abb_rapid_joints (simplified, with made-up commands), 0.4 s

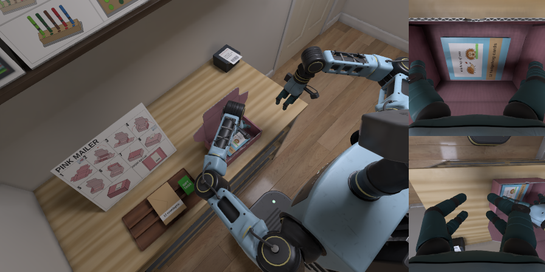R joints 43 76 -38 128 89 -91 -43, 390 -265 1001, 8 17 -98, -1 99 17, 34, tips 19 -25 130, 19 25 131, -19 26 131, -19 -25 131. L joints 62 3 -75 71 59 -92 -28, 475 -42 863, 0 0 -100, 2 100 0, 112, tips 18 89 117, 19 -89 117, -19 -88 118, -19 89 117. Torso joints 718. Base. Camera 177 306 1774, 38 -25 -89, -67 -74 -8
T_ROB_R: MoveAbsJ [43.3,75.9,-37.7,127.8,88.9,-91.0,-43.3], v10, fine, tool0;
T_ROB_R: g_MoveTo 34.2;
T_ROB_R: Set_thumb [18.9,-25.0,130.5];
T_ROB_R: Set_index [18.6,25.5,131.1];
T_ROB_R: Set_middle [-18.6,25.6,131.0];
T_ROB_R: Set_ring [-18.6,-25.4,130.9];
T_ROB_L: MoveAbsJ [62.3,2.8,-75.0,71.1,59.4,-92.4,-27.5], v10, fine, tool0;
T_ROB_L: g_MoveTo 111.7;
T_ROB_L: Set_thumb [18.3,89.0,117.4];
T_ROB_L: Set_index [18.6,-88.6,117.2];
T_ROB_L: Set_middle [-18.6,-87.5,117.8];
T_ROB_L: Set_ring [-18.6,88.7,117.5];
Set_torso [718.4];
Set_base [0.0,0.0,0.0];

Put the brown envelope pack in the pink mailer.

T_ROB_R: MoveAbsJ [43.3,75.8,-37.7,127.8,88.9,-91.1,-43.1], v10, fine, tool0;
T_ROB_R: g_MoveTo 34.8;
T_ROB_R: Set_thumb [19.0,-25.1,130.5];
T_ROB_R: Set_index [18.6,26.0,130.6];
T_ROB_R: Set_middle [-18.6,25.7,130.6];
T_ROB_R: Set_ring [-18.6,-24.7,131.2];
T_ROB_L: MoveAbsJ [61.5,19.6,-68.5,94.1,63.7,-101.7,-18.7], v300, fine, tool0;
T_ROB_L: Set_thumb [18.3,89.1,117.3];
T_ROB_L: Set_index [18.6,-89.3,116.8];
T_ROB_L: Set_middle [-18.6,-88.7,117.0];
T_ROB_L: Set_ring [-18.6,89.2,117.3];
Set_base [0.0,-0.1,0.0];
